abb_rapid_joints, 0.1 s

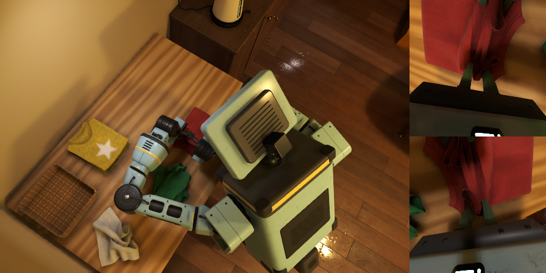R joints 131 -10 -95 100 -92 103 -90, 378 75 39, 22 -28 -93, 30 -89 34, 22. L joints 120 43 -85 110 97 -74 -97, 493 115 40, -1 -36 -93, -30 89 -34, 22. Torso joints 283. Base. Camera 76 480 1412, 23 -30 -92, -61 -78 10
T_ROB_R: MoveAbsJ [130.9,-10.2,-95.3,99.8,-91.7,102.7,-90.5], vmax, fine, tool0;
T_ROB_R: g_MoveTo 22.2;
T_ROB_L: MoveAbsJ [120.1,43.4,-84.8,110.2,96.7,-74.1,-97.4], vmax, fine, tool0;
T_ROB_L: g_MoveTo 22.3;
Set_torso [282.8];
Set_base [0.0,0.0,0.0];

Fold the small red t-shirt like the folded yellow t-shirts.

T_ROB_R: MoveAbsJ [130.9,-10.3,-95.1,99.6,-91.8,102.5,-90.5], vmax, fine, tool0;
T_ROB_L: MoveAbsJ [120.2,43.5,-84.9,110.3,96.7,-74.4,-97.4], vmax, fine, tool0;
Set_base [0.0,0.1,0.0];
